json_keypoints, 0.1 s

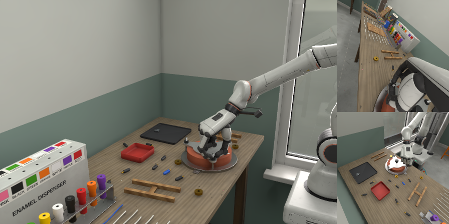R 471 155 62, 3 5 -100, 62 78 6, 3, tips 25 49 155, 26 83 158, 9 63 89, -14 60 80, -31 59 72. Base. Camera 47 1217 648, 48 -81 -33, -86 -50 -1
{"arm": {"points": [467.5, 148.5, 181.5, 464.1, 145.9, 61.0, 478.4, 163.9, 62.4], "thumb": [24.9, 49.0, 154.6], "index": [26.0, 83.2, 157.8], "middle": [9.2, 63.4, 89.4], "ring": [-13.8, 59.7, 79.7], "little": [-31.2, 59.3, 72.0]}, "base": [0.0, 0.0, 0.000]}

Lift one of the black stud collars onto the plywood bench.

{"arm": {"points": [466.9, 149.1, 189.9, 464.6, 147.7, 69.5, 477.0, 163.3, 70.7], "thumb": [25.8, 61.7, 148.5], "index": [28.5, 68.1, 149.5], "middle": [9.3, 63.5, 89.4], "ring": [-14.8, 61.4, 78.9], "little": [-30.7, 59.3, 71.9]}}
